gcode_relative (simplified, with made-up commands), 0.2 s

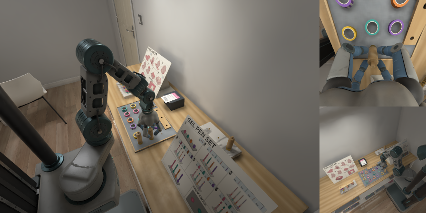R 411 184 68, 0 0 -100, 70 -72 0, 39, tips 0 -30 157, 29 0 157, 0 29 157, -29 0 157. Base. Camera 218 -404 757, 31 71 -64, 89 -44 -5

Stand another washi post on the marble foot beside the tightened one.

G91 G1 X-0.5 Y-0.4 Z-13.3 A0.0 B0.0 C0.0 S42.4
M100 (thumb) 0.0 -3.5 2.1
M100 (index) 5.2 0.0 1.6
M100 (middle) 0.0 6.2 2.3
M100 (ring) -5.2 0.0 1.6
